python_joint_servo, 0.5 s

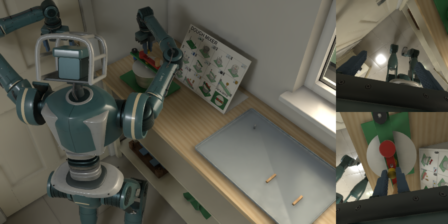R joints 101 17 -88 55 -85 100 -12, 589 -129 1047, 1 -1 -100, 78 -62 1, 19. L joints 151 47 -119 108 132 -97 53, 357 218 1177, 0 0 -100, 0 -100 0, 110. Torso joints 368. Base. Camera -893 -510 2203, 68 13 -73, 18 -98 -1
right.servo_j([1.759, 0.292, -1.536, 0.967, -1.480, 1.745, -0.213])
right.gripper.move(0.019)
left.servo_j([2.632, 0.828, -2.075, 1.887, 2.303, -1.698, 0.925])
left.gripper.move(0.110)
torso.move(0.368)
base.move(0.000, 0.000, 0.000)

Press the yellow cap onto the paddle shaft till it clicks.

right.servo_j([1.738, 0.301, -1.543, 0.987, -1.488, 1.722, -0.204])
right.gripper.move(0.001)
